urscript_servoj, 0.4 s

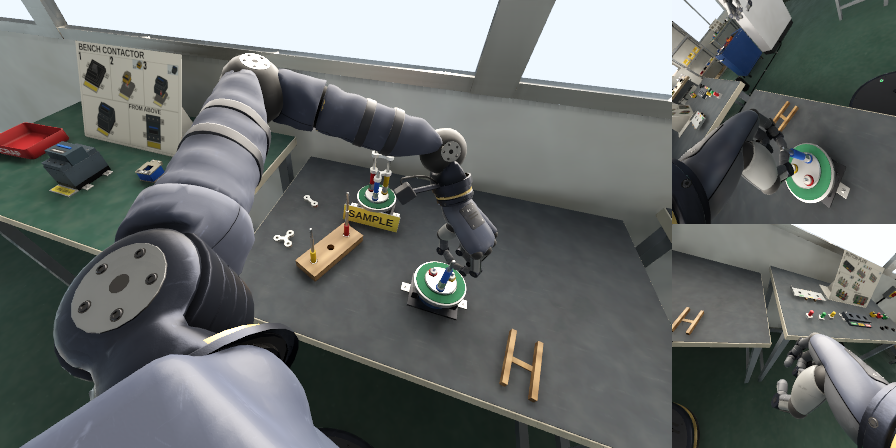R joints 26 132 -48 131 134 -19 -6, 360 -399 241, 0 26 -97, 100 0 0, 11, tips 17 28 106, 18 66 108, 6 43 74, -10 40 66, -21 39 59. L joints 102 51 -115 102 128 -51 -62, 479 156 149, 0 0 -100, 8 100 0, 0, tips 18 -37 106, 19 -54 108, 7 -45 63, -10 -43 56, -22 -41 51. Torso joints 675. Base. Head 50 47. Camera 102 61 606, 44 52 -73, 76 -65 0
servoj([0.4526, 2.2978, -0.8340, 2.2798, 2.3454, -0.3385, -0.0993]) # right
rq_move(226) # right
set_thumb([0.017, 0.028, 0.106]) # right
set_index([0.018, 0.066, 0.108]) # right
set_middle([0.006, 0.043, 0.074]) # right
set_ring([-0.010, 0.040, 0.066]) # right
set_little([-0.021, 0.039, 0.059]) # right
servoj([1.7750, 0.8868, -2.0016, 1.7777, 2.2298, -0.8822, -1.0841]) # left
rq_move(255) # left
set_thumb([0.018, -0.037, 0.106]) # left
set_index([0.019, -0.054, 0.108]) # left
set_middle([0.007, -0.045, 0.063]) # left
set_ring([-0.010, -0.043, 0.056]) # left
set_little([-0.022, -0.041, 0.051]) # left
set_torso([0.675])
set_base([0.000, 0.000, 0.0000])
set_head([0.8649, 0.8178])

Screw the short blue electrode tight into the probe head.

servoj([0.4581, 2.3013, -0.8339, 2.2796, 2.3527, -0.3446, -0.1043]) # right
set_thumb([0.017, 0.029, 0.106]) # right
set_ring([-0.010, 0.040, 0.065]) # right
servoj([1.6952, 0.6337, -1.9131, 1.4771, 2.3391, -1.4487, -1.8393]) # left
set_thumb([0.020, -0.053, 0.096]) # left
set_index([0.022, -0.040, 0.098]) # left
set_ring([-0.010, -0.043, 0.055]) # left
set_little([-0.021, -0.041, 0.051]) # left
set_torso([0.673])
set_base([0.000, 0.000, 0.0001])
